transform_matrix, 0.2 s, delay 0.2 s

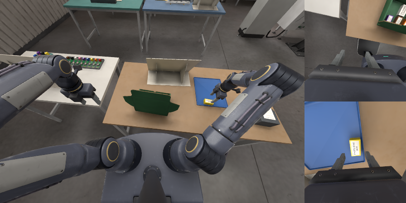R 468 -482 84, 2 10 -99, -98 21 0, 64. L 290 308 331, 0 0 -100, -1 -100 0, 65. Base. Head 0 60. Camera 38 -1 776, 50 0 -87, 0 -100 0
right matrix: -0.208 -0.978 0.023 0.468 -0.972 0.209 0.105 -0.482 -0.107 0.000 -0.994 0.084; gripper: 0.064
left matrix: 1.000 -0.006 -0.003 0.290 -0.006 -1.000 -0.003 0.308 -0.003 0.003 -1.000 0.331; gripper: 0.065
base: 0.000 0.000 0.000
head: 0.001 1.050

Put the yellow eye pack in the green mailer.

right matrix: -0.207 -0.978 0.022 0.466 -0.972 0.208 0.105 -0.485 -0.108 0.000 -0.994 0.039
